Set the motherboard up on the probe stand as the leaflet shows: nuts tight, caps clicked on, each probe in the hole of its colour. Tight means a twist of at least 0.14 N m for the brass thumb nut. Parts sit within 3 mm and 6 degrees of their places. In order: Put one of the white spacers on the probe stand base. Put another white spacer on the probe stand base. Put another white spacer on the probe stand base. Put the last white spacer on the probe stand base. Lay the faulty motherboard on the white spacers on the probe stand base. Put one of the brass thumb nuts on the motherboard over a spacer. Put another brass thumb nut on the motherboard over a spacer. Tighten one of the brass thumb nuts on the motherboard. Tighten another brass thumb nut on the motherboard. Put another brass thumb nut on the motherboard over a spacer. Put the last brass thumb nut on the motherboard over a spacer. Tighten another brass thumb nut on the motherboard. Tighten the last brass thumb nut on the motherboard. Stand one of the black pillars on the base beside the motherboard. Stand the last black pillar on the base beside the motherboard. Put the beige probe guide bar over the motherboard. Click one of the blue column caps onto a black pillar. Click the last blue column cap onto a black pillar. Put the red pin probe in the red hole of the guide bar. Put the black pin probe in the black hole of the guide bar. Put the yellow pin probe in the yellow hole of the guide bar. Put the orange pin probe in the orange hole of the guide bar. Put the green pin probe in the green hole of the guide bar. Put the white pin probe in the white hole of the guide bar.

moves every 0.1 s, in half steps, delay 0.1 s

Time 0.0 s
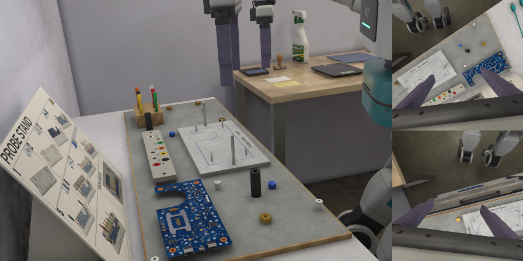C521 R547565564500600500480500402128e593509623 L512548459500600500481500402128e560493403

hold
B500500496
B500500484
B500500469
L500500503 B500500455
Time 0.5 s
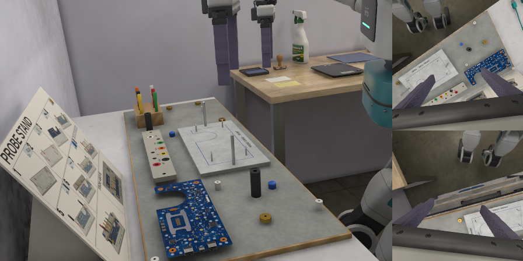C521 R551565568500600500476500403128e599509625 L510548465500600500476500403128e556493407

R502500503 L500500503 B500500444
L500500503 B500500436
B500500431
B500500430
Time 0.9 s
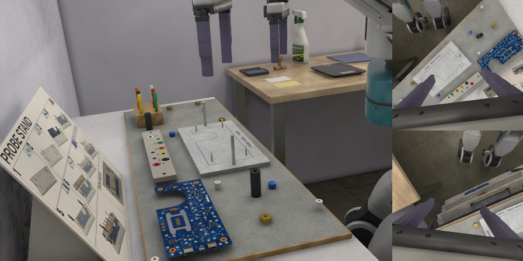C521 R565565584500600500458500409128e623509631 L505548490500600500458500409128e539493424

B500500432
R500500500 B500500438
B500500447
B500500459
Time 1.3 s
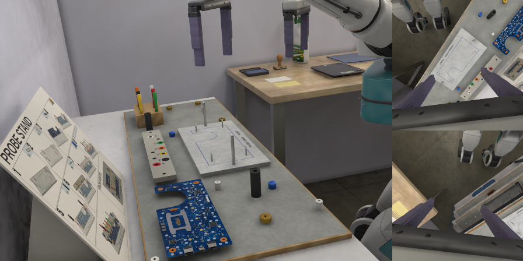C521 R582565596500600500441500419128e648510631 L506548516500600500442500419128e526493445

R499500498 B500500474
L500500497 B501500489
R496500498 L499500496 B508500498
R497500500 B522500501
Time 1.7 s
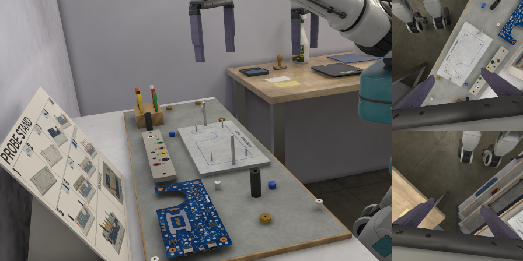C521 R586564599500600500438500422128e653509631 L506548522500600500438500422128e523493451

B538500501
B549500501
B551500501
B546500500
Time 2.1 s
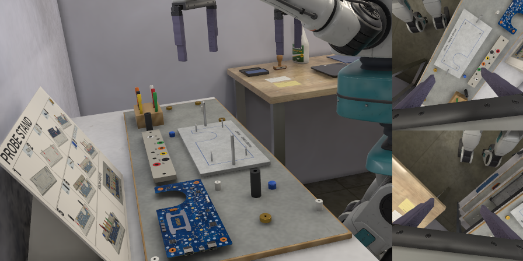C521 R570565612500600500438500422128e637509643 L490549534500600500438500422128e508493462

B534500500
B518500500
B504500503
B499500511
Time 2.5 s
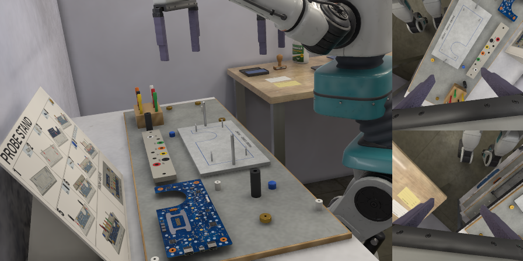C521 R562565618500600500438500421128e629509649 L483549540500600500438500421128e500493468

B500500523
L497502500 B503500535
R497500500 B504500545
R499500498 B505500554
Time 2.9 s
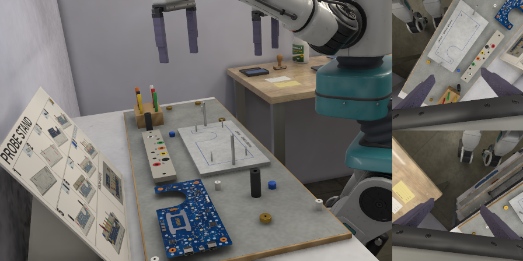C521 R552565612500600500446500416128e616509650 L481548527500600500446500416128e505494457

R499500498 B506500561
L499500498 B507501568
R499500498 B507501573
L500500497 B507500576
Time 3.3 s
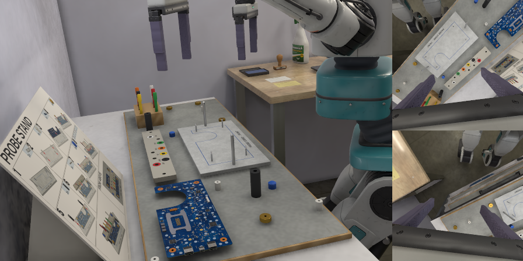C521 R532565599500600500464500407128e587509649 L480548501500600500464500407128e518494437

B507500577
B507500577
B506501575
B506501571
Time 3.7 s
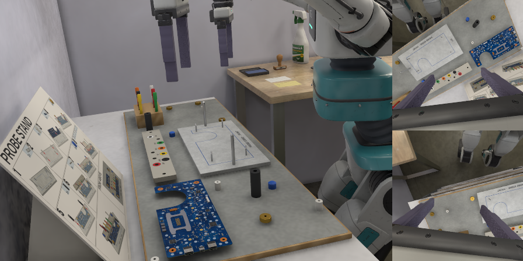C521 R514565579500600500487500401128e555509641 L486548472500600500487500401128e538494419

B506501565
B505500558
B504500550
B504500540
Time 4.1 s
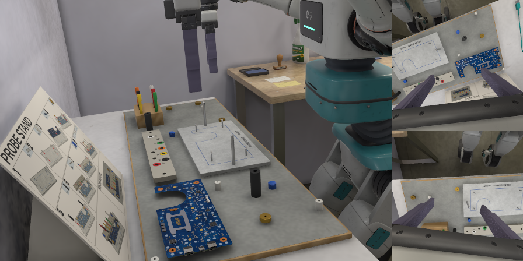C521 R503565561500600500505500400128e532509629 L495548450500600500505500400128e556494408

L498500501 B503500530
R500500503 B502500519
L500500503
hold
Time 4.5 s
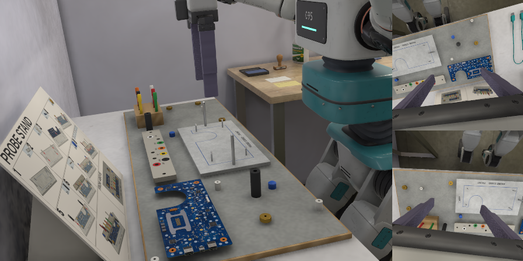C521 R500565554500600500512500401128e525509624 L498548443500600500512500401128e562494405

L500500503
hold
hold
R497514520500500500460 L501522504500500500460
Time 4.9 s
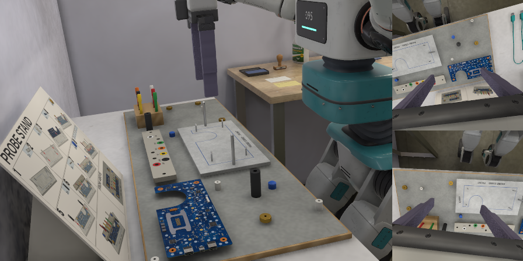C521 R500565555500600500511500401128e525509625 L498548444500600500512500401128e561494405

R495532544500500500460 L503546508500500500460
R489550567500500500460 L503572510500500500460
R488560583500500500460 L502592513
R487564591500500500460 L503604515500500500460e490528493
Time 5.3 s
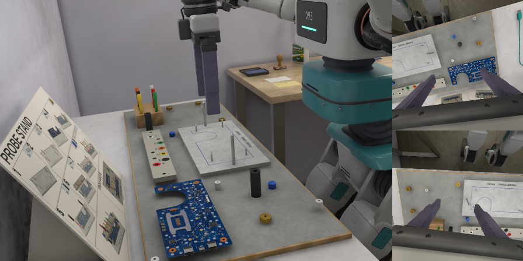C521 R498574568500600500511500401078e532517635 L499563446500600500512500401102e560499403

R487566594500500500460 L503606518500500500460e486526495
R487568594500500500474 L503604518500500500460e482532496
R485568592 L505606516500500500467e480532500
R487570584 L503600515
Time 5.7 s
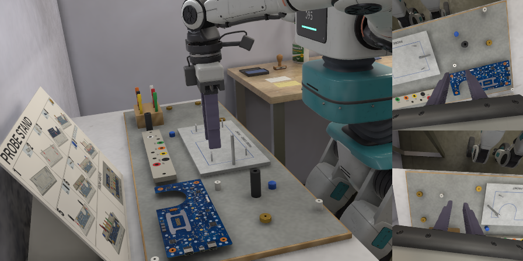C521 R495589589500600499511499401030e544525646 L500587450501600500512500401030e556505403

R491570569 L502590513
R493560542 L501570509
R497546517 L501548504
R500524503 L500524500501500502500
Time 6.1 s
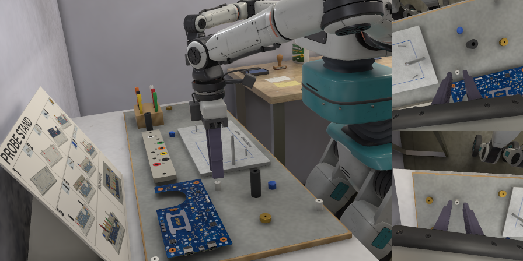C521 R494603599500600499511499401030e549529650 L500603452500600500512499401030e552511403

hold
hold
hold
R500514500 L500512500
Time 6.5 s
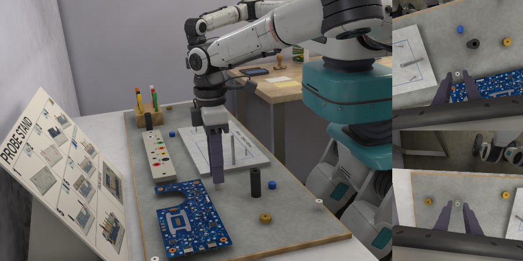C521 R494603599500600500511500401030e549529650 L500604452500600500511500401030e552512403

R500528500 L500526500
R500532500 L500532500
R500526500 L500526500
R500516500 L500514500
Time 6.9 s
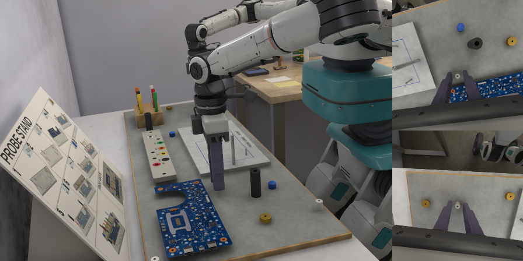C521 R494609599500600500511500401030e549531649 L500609452500600500512500401030e551515403

R500504500
Re498492501
L500500500
hold
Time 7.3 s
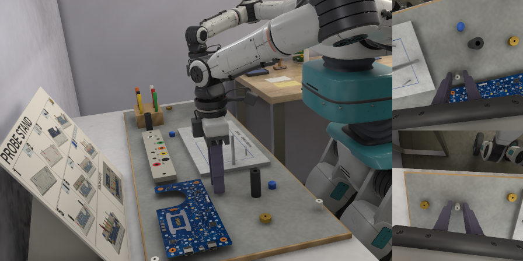C521 R494610598500600500511500401030e549530649 L500610452500600500512500401030e550514404

R500502500500500500470 L500502500500500500470
R500500500
hold
hold
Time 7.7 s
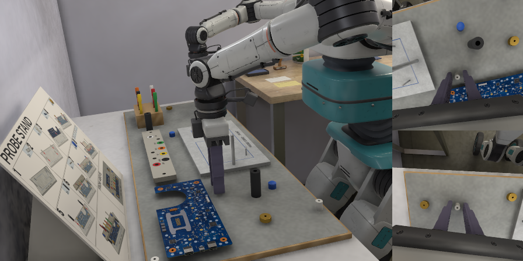C521 R494610598500600500511500401030e549530649 L500610452500600500512500401012e550514404

hold
hold
hold
hold
R502478496 L499478506
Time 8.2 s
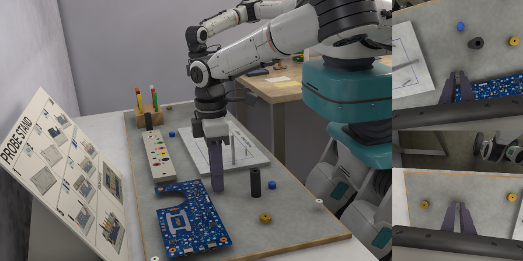C521 R494610598500600500511500401012e549530649 L500610452500600500512500401012e550514404

R505456486 L499460516
R512454459 L498458538
R518466430 L495466565e471474536
R522480415502500499500e452488468 L493476582e459476549
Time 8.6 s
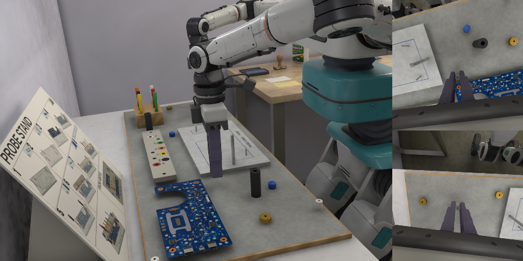C521 R496601590499600500511500401012e545528647 L500602460500600500512500401012e548510408

R526490410e447486462 L492482587e456484555
R526492407 L494484586e458488555
R526492407 L494486581e464490553
R525492408 L496494562
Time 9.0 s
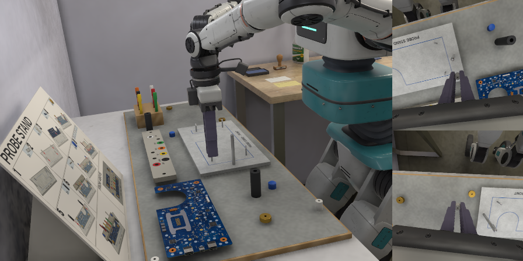C521 R502599570500600501511501401012e533526637 L498598479500600499512499401012e538507420

R526494410 L497504540
R526494410 L497506517
R524494414e453490433
R519500434e467492448
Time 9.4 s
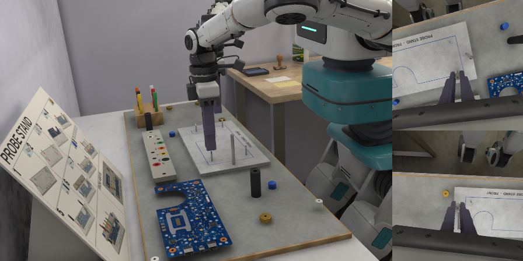C521 R507598550500600501511501401012e521524623 L498599484500600500512500401012e536507424

R512506459 L502500499
R506506481
hold
hold
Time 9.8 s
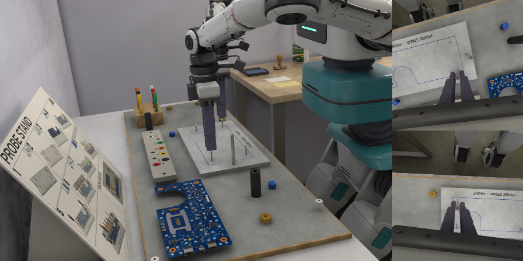C521 R509599544500600500511500401012e518524619 L498599484500600500512500401012e536507424

hold
R500502500 L500502500
R500506500 L501506502
R500510500 L501508502
R500510500 L500510500
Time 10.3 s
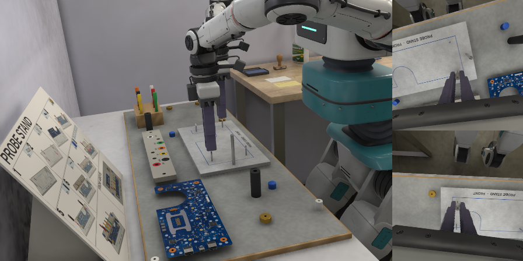C521 R509599544500600500511500401012e518525619 L498599484500600500512500401012e536508424

R501508502497500500500 L500510500497500500500
R501508502492500499500 L501508502492500499500
R500508503490500500500 L500506503490500500500
R500508503494500499500 L500508503
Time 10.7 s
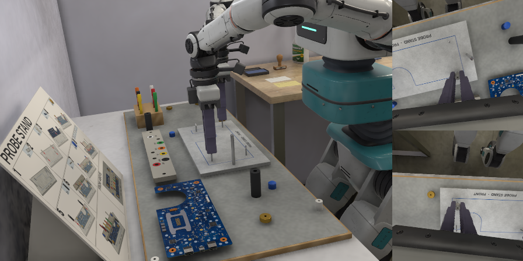C521 R509601544500600496511496401012e520527622 L498601484500600496512496401012e534508427

R501508502502500499500 L501510502502500499500
R500510500507500500500 L500510500507500500500
R500512500508500501500 L500510500510500500500
R500512500508500501500 L502510499
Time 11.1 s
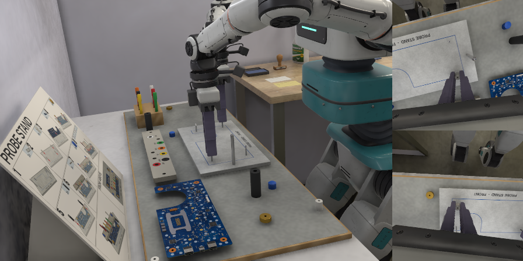C521 R509603544500600497511497401012e519527620 L498603484500600498512498401012e534509425

R500512500 L502512499503500500500
R500512500 L500512500
R500510500 L500512500
R500510500 L500510500
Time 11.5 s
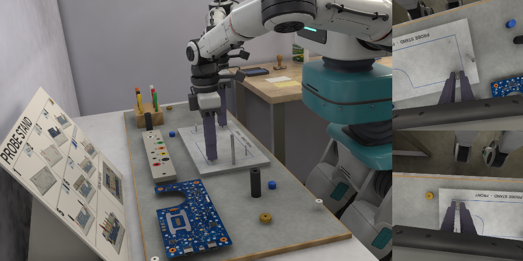C521 R509606544500600500511500401012e518528618 L498606484500600500512500401012e534511424

R500508500 L500508500
hold
hold
hold
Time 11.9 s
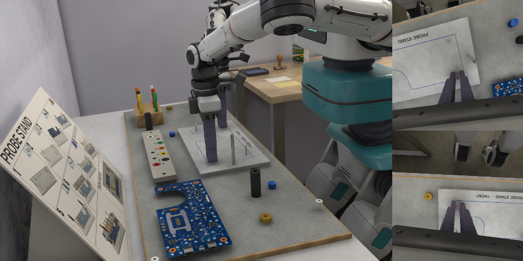C521 R509607544500600500511500401012e518529618 L498607484500600500512500401012e534512425

R500500500500500500518 L500500500500500500518
hold
hold
hold
hold
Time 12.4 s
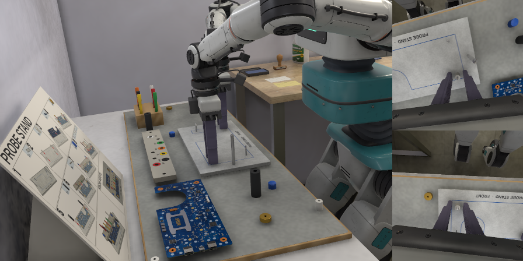C521 R509607544500600500511500401030e518529618 L498607484500600500512500401030e534512425

hold
R500488500 L500484500
R500466500 L500458500
R501446514500490500506 L503424498e519460491
R501434539500472500500 L509398491e528448487
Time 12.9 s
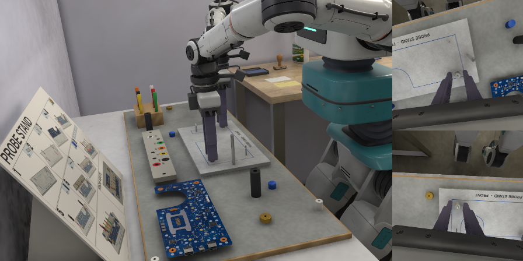C521 R509602545500600500512500401030e519526620 L498601484500600500512500401030e536507423

R498436566500452500500 L526402471500498500500e544452465
R498448588500436500500 L552434440500496500500e563470437
R497456601500426500500 L572466415500492500500e580490417
R498458603502424499500 L581488404499492498500e591508411
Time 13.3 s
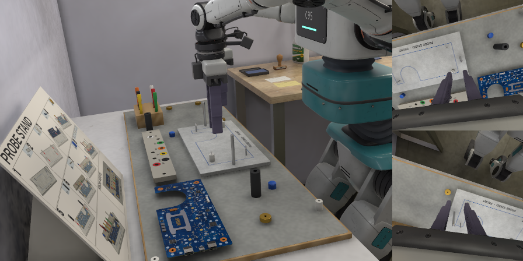C521 R509589561499600499550500413036e532522636 L506583475499600500514500401030e550500411

R499460604502424499500 L584498402499492498500e601518414
R497460604502422499500 L586502400499492498500
R497462604503424500500 L587502402499492496500
R497464598503428500500 L586504400498492497500
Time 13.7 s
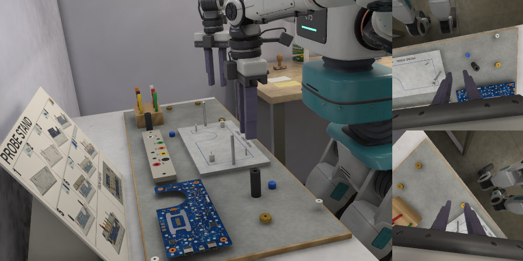C521 R508580583500600499589500455036e549524649 L524582453499600501520501402030e574507392

R497472581503442500500 L584506402499492498500
R497488554503460500500 L582510406499492498500
R497498530503478500500 L572526415498492497500
R498502514502492499500 L556550434498494497500
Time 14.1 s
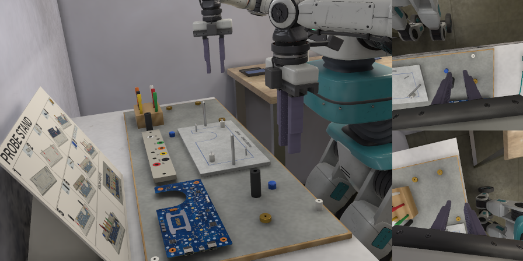C521 R508576598500600499600500492036e558525653 L542584433498600501526502403030e602528384

L539564455498496497500
L523568474
L511564487
L504554495
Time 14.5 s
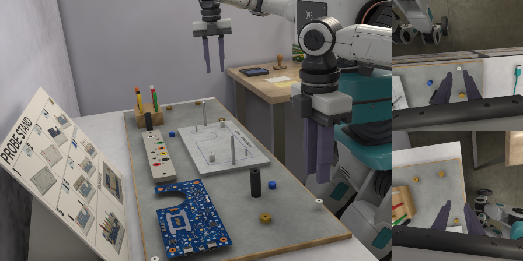C521 R508576599500600500600500493036e558525653 L549597424500600501528501404030e613537385

L502536499
L500516500
hold
hold
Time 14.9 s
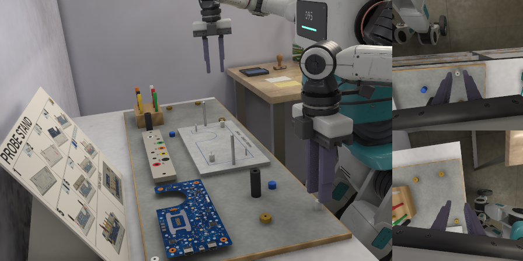C521 R508576599500600500600500493036e558525653 L549604424500600500528500404030e613537385

L500514500
L500528500e499490498
L502530499e497488500
L503524500
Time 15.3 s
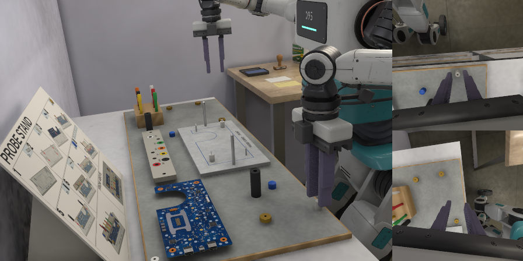C521 R508576599500600500600500493036e558525653 L549607424500600500528500404030e613536385

L500514500
hold
hold
hold
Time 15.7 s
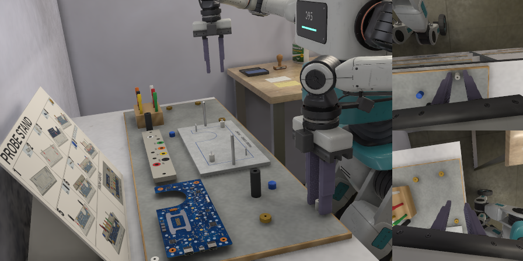C521 R508576599500600500600500493036e558525653 L549610424500600500528500404030e613535385

L500500500500500500470
hold
hold
hold
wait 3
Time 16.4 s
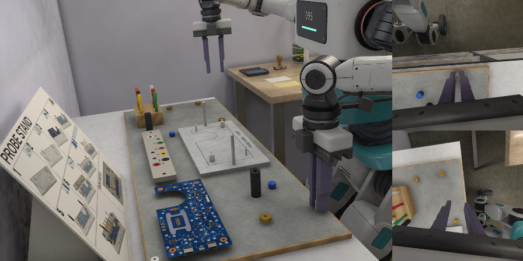C521 R508576599500600500600500493036e558525653 L549610424500600500528500404012e613535385

hold
L498476507
L493452515
L481452541
L469466570
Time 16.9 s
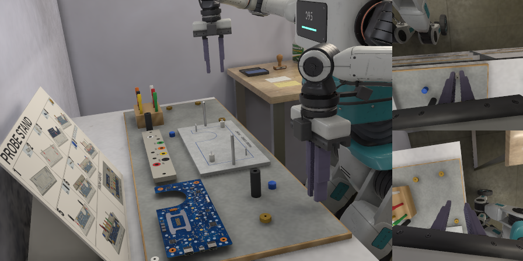C521 R508576599500600500600500493036e558525653 L547602428500600500528500404012e608533384

L459480587
R500500500 L458490592e372442511
L459496594e373444526
L458496592e378452539
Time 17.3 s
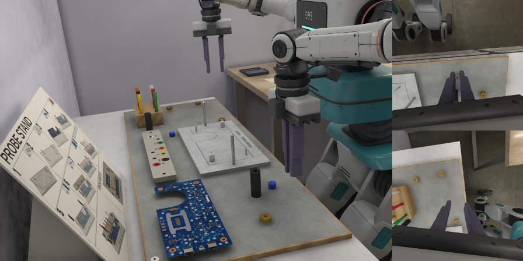C521 R508576599500600500600500493036e558525653 L539599448500600499528499404012e580520387

L458496592e385462549
L457496593e392468556
L457496593
L457496593
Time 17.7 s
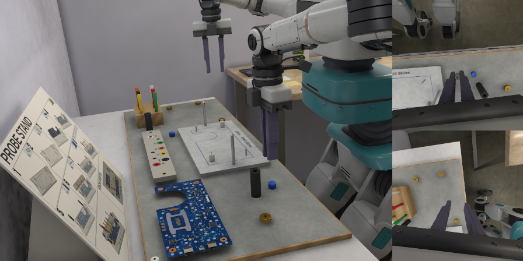C521 R508576599500600500600500493036e558525653 L530598468501600499528499404012e555513400

L458496592
L459496587
L469502567e450492561
L480508544
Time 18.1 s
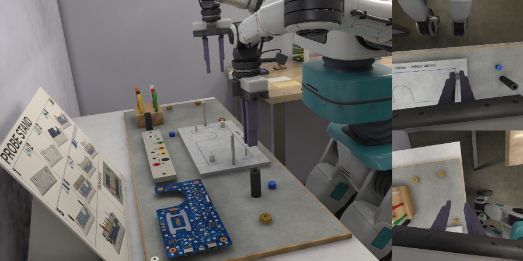C521 R508576599500600500600500493036e558525653 L522598486501600499528499404012e540511416

L488506521
hold
hold
hold
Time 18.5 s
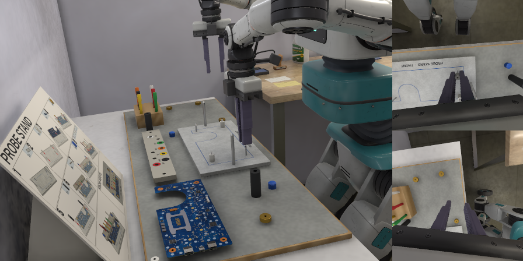C521 R508576599500600500600500493036e558525653 L521599489500600500528500404012e538511419

hold
L500502500
L502506499
L502510499
L500510500
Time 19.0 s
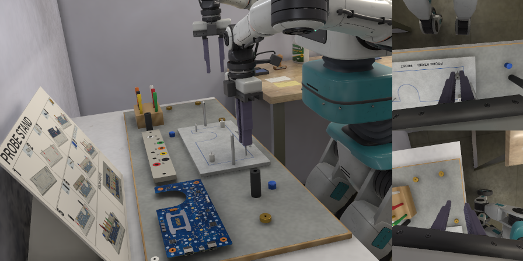C521 R508576599500600500600500493036e558525653 L521600489500600500528500404012e538512419

L500508503494498499500
L500508503489498498500
L501508502492500499500
L501508502
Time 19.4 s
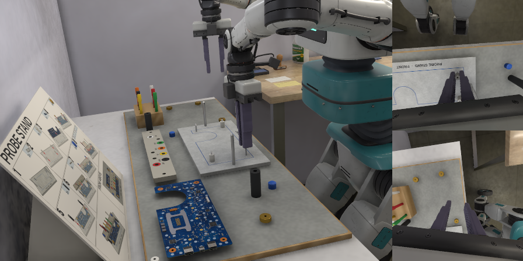C521 R508576599500600500600500493036e558525653 L521602489501600494529494404012e535512423

L500510500506500501500
L500510500508500501500
L500510500508500501500
L500510500
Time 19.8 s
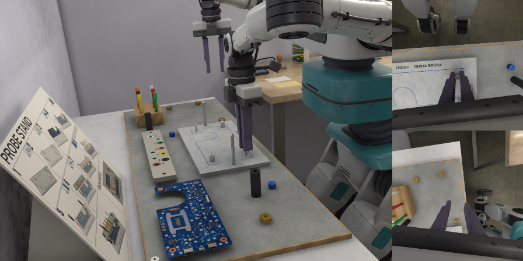C521 R508576599500600500600500493036e558525653 L521604489500600499529499404012e536514420

L500512500
L500512500
L500512500
L500510500
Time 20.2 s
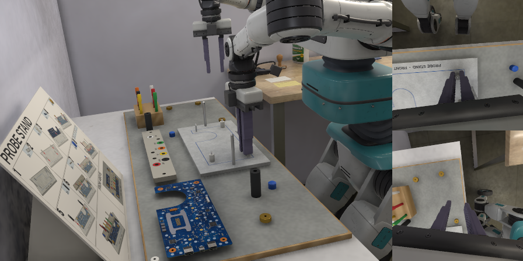C521 R508576599500600500600500493036e558525653 L521606489500600500529500404012e536515420

L500506500
hold
hold
L500502500501500502518
hold
